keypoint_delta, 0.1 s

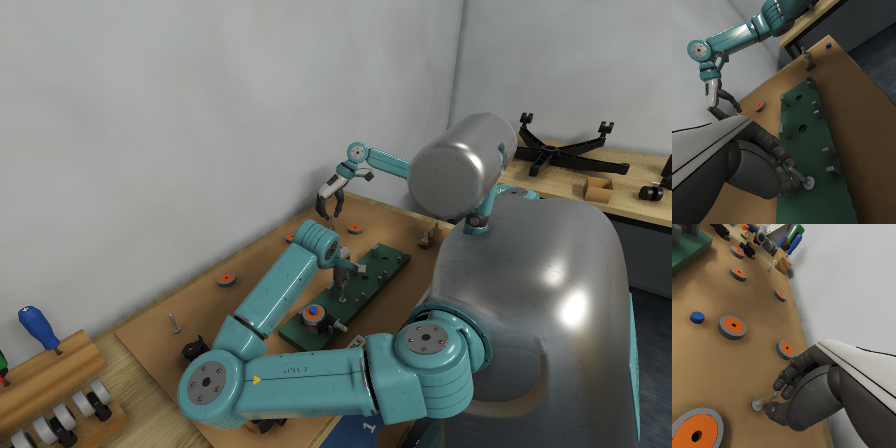R -40 567 971, 0 100 -1, -93 0 -36, 15, tips 15 31 124, 21 62 125, 4 61 125. L -12 553 612, 0 100 0, -23 0 -97, 1, tips 14 -38 124, 22 -58 126, 4 -51 124. Base. Camera 630, -2 53 85, 100 4 0

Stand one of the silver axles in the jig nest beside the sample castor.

R500503500494500498507500502t500502500i500495500m500495500 L500500500499500495501500505t500503500i500497500m500496500
